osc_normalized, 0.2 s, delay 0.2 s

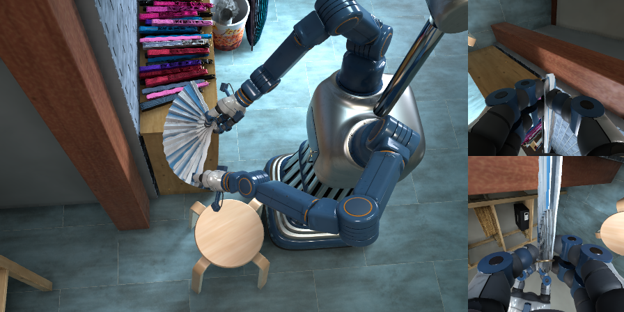R 529 24 1013, 72 33 -61, -62 -10 -78, 12, tips 0 -20 116, 16 15 116, -15 15 116. L 581 196 979, 67 -35 -66, 71 3 70, 0, tips 0 11 114, 15 -10 116, -15 -11 116. Camera 578 726 2392, -7 -39 -92, -100 8 4

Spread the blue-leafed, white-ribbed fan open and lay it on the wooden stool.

[0.006, -0.002, 0.006, -0.010, 0.010, -0.006, 1.00, 0.000, 0.000, 0.000, 0.000, 0.000, 0.000, 0.000, 0.000, 0.000, -0.007, 0.005, 0.008, 0.005, 0.006, 0.006, 1.00, 0.000, 0.000, 0.000, 0.000, 0.000, 0.000, 0.000, 0.000, 0.000]
